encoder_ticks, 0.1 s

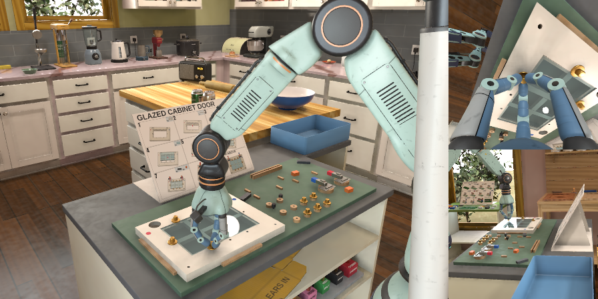R joints -33 25 109 -7 39 39, 377 255 60, 1 0 -100, 100 -1 1, 7, tips 0 -11 146, 11 6 146, -10 6 147. Torso joints 274. Base. Camera -227 728 586, 71 -60 -35, -64 -77 0
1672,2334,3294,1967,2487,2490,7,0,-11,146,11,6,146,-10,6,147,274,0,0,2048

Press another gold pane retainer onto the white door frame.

1672,2340,3296,1966,2478,2491,0,0,-5,143,4,2,142,-2,1,143,274,0,0,2048
